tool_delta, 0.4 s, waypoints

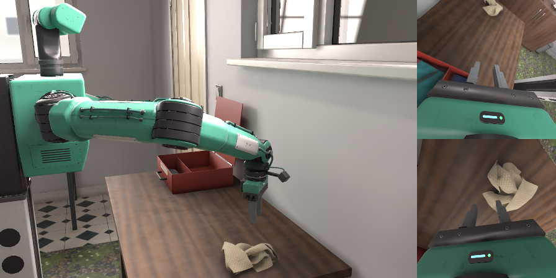R 138 501 1071, 0 100 0, -40 0 -91, 44. L -160 394 1550, 27 63 -73, -82 -25 -52, 32. Base. Camera 618, 0 23 97, 100 2 0

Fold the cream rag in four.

R485501515500500556500 L496530525496521515500 B500500500
